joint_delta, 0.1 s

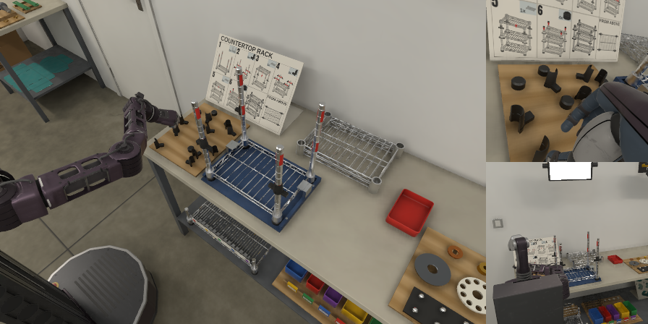R joints 76 17 -85 69 36 -74 112, 671 -46 78, 27 27 -93, 71 -70 0, 14, tips 12 21 104, 13 58 105, 6 37 62, -8 33 56, -18 32 50. Torso joints 581. Base. Camera 128 -891 934, 48 43 -76, 61 -79 -6

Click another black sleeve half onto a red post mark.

R486496497489489514504499t500500500i500500500m500500500r500501499l500500500 B500500500
